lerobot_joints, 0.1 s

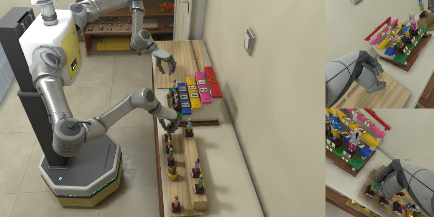R joints 48 75 -62 126 42 -62 66, 610 -297 87, 0 0 -100, 99 11 0, 6, tips 17 38 134, 26 60 136, 7 62 135, -11 55 131. L joints 76 64 -99 132 15 -59 97, 589 123 101, 20 -7 -98, -93 31 -21, 27, tips 15 -29 134, 25 -72 135, 6 -73 135, -11 -73 131. Torso joints 669. Base. Camera 605 -1189 1045, -2 73 -68, 100 4 1
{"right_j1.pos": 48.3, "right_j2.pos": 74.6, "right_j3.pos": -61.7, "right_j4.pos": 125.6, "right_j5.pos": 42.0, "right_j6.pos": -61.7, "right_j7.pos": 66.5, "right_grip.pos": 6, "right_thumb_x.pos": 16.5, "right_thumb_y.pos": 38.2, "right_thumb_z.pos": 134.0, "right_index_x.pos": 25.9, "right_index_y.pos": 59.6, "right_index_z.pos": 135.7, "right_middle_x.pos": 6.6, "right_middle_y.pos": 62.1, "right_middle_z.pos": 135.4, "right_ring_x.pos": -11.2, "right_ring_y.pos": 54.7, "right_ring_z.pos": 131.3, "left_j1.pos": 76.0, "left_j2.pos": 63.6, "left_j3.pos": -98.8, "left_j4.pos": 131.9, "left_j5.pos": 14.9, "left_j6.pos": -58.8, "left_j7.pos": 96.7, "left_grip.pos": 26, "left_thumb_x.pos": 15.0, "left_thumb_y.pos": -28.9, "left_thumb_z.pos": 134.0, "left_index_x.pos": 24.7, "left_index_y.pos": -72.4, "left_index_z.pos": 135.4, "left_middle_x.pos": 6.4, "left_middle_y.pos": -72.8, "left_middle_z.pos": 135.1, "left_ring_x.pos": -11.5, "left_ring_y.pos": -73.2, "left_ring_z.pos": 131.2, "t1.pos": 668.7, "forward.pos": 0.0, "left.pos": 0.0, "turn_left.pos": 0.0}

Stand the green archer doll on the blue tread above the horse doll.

{"right_j1.pos": 49.3, "right_j2.pos": 75.3, "right_j3.pos": -61.2, "right_j4.pos": 126.6, "right_j5.pos": 43.3, "right_j6.pos": -62.6, "right_j7.pos": 66.5, "right_grip.pos": 0, "right_thumb_x.pos": 17.8, "right_thumb_y.pos": 51.4, "right_thumb_z.pos": 129.6, "right_index_x.pos": 24.2, "right_index_y.pos": 51.9, "right_index_z.pos": 132.8, "right_middle_x.pos": 6.1, "right_middle_y.pos": 57.0, "right_middle_z.pos": 133.4, "right_ring_x.pos": -11.2, "right_ring_y.pos": 55.3, "right_ring_z.pos": 131.2, "left_j1.pos": 75.9, "left_j2.pos": 63.6, "left_j3.pos": -98.8, "left_j4.pos": 131.9, "left_j5.pos": 14.9, "left_j6.pos": -58.8, "left_j7.pos": 96.7, "left_grip.pos": 26, "left_thumb_x.pos": 14.7, "left_thumb_y.pos": -28.2, "left_thumb_z.pos": 134.1, "left_index_x.pos": 24.7, "left_index_y.pos": -71.9, "left_index_z.pos": 135.6, "left_middle_x.pos": 6.4, "left_middle_y.pos": -72.0, "left_middle_z.pos": 135.6, "left_ring_x.pos": -11.5, "left_ring_y.pos": -73.2, "left_ring_z.pos": 131.2, "t1.pos": 668.8, "forward.pos": 0.0, "left.pos": 0.0, "turn_left.pos": 0.0}
